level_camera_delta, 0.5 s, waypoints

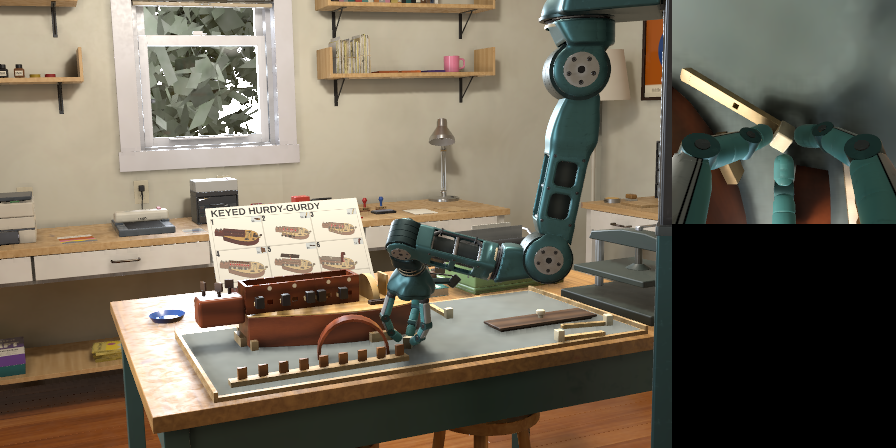R 135 464 1560, -7 98 16, -38 12 -92, 23, tips 0 -20 152, 17 10 152, -17 10 152. Base. Camera 503, 0 14 99, 100 3 0

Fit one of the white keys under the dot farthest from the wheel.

R501506500500500500491t500505497i493496497m507496497 B500500500
